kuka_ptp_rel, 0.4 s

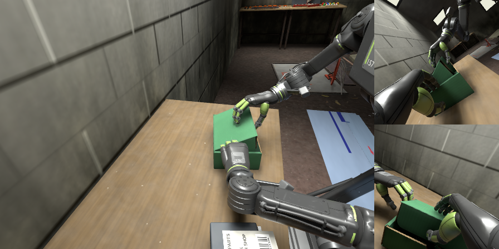R joints 28 28 -61 126 -10 -69 73, 438 4 922, 38 36 -86, 90 7 42, 52, tips 15 12 125, 21 79 125, 4 79 126, -12 80 122, -28 81 109. L joints 30 38 -32 76 120 -70 -87, 470 142 873, 6 -61 -79, -5 79 -61, 36, tips 15 -21 125, 21 -72 125, 4 -72 125, -13 -73 122, -28 -75 109. Torso joints 444. Base. Camera 514 649 1356, 18 -81 -56, -98 -17 -6

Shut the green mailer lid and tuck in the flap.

R: PTP_REL {A1 -2.82, A2 1.50, A3 -2.36, A4 2.45, A5 -3.84, A6 -0.58, A7 1.79}
R: GRIP(42.0)
R: SET_thumb({thumb_x 2.2, thumb_y 3.8, thumb_z -0.2})
R: SET_index({index_x 0.0, index_y -4.2, index_z 0.0})
R: SET_middle({middle_x 0.1, middle_y -3.7, middle_z -0.6})
R: SET_little({little_x -0.1, little_y -6.2, little_z 0.0})
L: PTP_REL {A1 -0.01, A2 0.11, A3 0.03, A4 0.27, A5 0.01, A6 0.06, A7 0.18}
L: GRIP(21.5)
L: SET_index({index_x 0.1, index_y 0.4, index_z 1.1})
SET_torso({t1 -1.0})
